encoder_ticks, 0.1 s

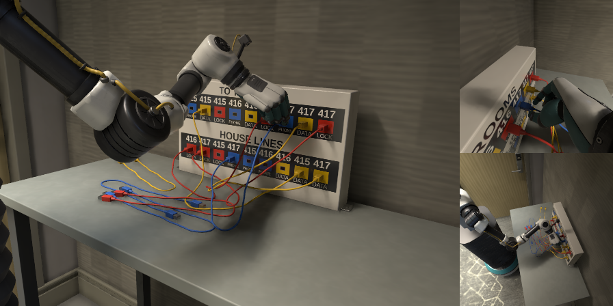R joints 21 38 86 -12 -93 116, 473 -611 1063, 50 -27 -82, -45 -89 2, 6, tips 15 31 125, 16 62 126, 6 44 73, -10 40 65, -22 39 59. Torso joints 438. Base. Camera -435 -649 1219, 95 16 -26, 18 -98 3
2291,2478,3029,1913,993,3373,6,15,31,125,16,62,126,6,44,73,-10,40,65,-22,39,59,438,0,0,2048

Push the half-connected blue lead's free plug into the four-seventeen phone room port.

2291,2478,3029,1913,993,3373,0,15,37,125,16,56,126,6,44,75,-10,40,65,-22,39,59,438,0,0,2048
